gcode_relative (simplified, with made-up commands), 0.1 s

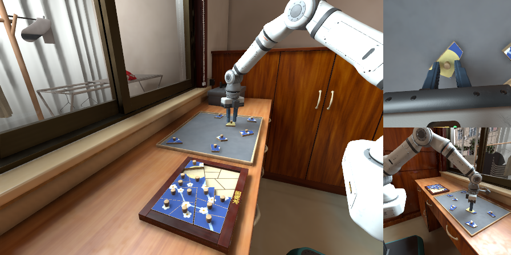R 634 -252 36, 0 1 -100, -64 -76 0, 26. Camera 289 633 369, 53 -76 -37, -83 -56 -3

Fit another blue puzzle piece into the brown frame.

G91 G1 X0.2 Y0.0 Z-1.4
